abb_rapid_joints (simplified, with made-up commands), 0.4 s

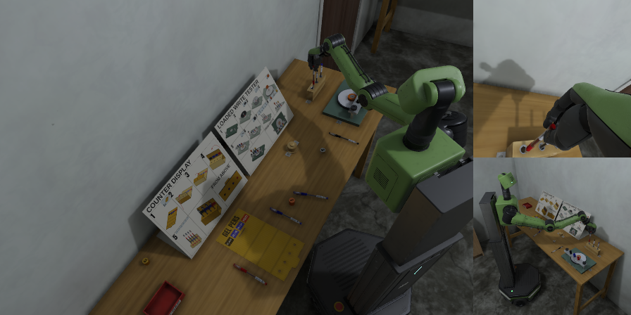R joints 65 1 46 -75 1, 771 -163 200, 0 0 -100, 100 -2 0, 0, tips 15 39 124, 24 57 125, 6 50 125, -10 41 61. Torso joints 689. Base. Camera -311 624 1294, 58 -17 -80, -42 -90 -11
MoveAbsJ [65.3,0.7,46.4,-74.5,0.5], v10, fine, tool0;
g_MoveTo 0.0;
Set_thumb [14.8,39.2,124.4];
Set_index [23.9,57.0,125.5];
Set_middle [6.3,49.5,124.7];
Set_ring [-9.8,41.2,60.9];
Set_torso [689.4];
Set_base [0.0,0.0,0.0];

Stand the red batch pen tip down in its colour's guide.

MoveAbsJ [60.8,1.7,62.5,-86.1,1.5], v200, fine, tool0;
g_MoveTo 0.4;
Set_thumb [16.1,43.9,122.9];
Set_index [23.0,53.2,124.3];
Set_middle [6.2,49.5,123.9];
Set_ring [-9.8,41.2,61.1];
